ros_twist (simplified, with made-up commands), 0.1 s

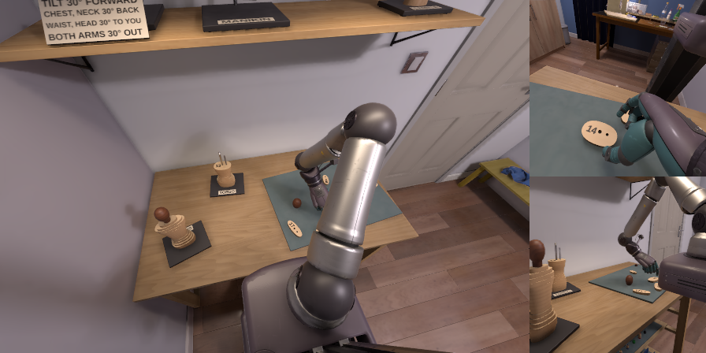R 372 -226 68, -1 -45 -89, -100 3 0, 38, tips 15 10 124, 15 83 125, 6 44 74, -10 40 66, -22 39 60. Base. Camera 16 137 806, 61 -13 -79, -21 -98 0

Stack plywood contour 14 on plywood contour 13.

twist: {linear: {x: 0.000, y: -0.053, z: -0.079}, angular: {x: 0.00, y: 0.00, z: 0.00}}
gripper: {position: 0.038}
thumb: {thumb_x: 0.000, thumb_y: 0.000, thumb_z: 0.000}
index: {index_x: 0.000, index_y: 0.000, index_z: 0.000}
middle: {middle_x: 0.000, middle_y: 0.000, middle_z: 0.000}
ring: {ring_x: 0.000, ring_y: 0.000, ring_z: 0.000}
little: {little_x: 0.000, little_y: 0.000, little_z: 0.000}
cmd_vel: {linear: {x: 0.000, y: 0.000}, angular: {z: 0.00}}
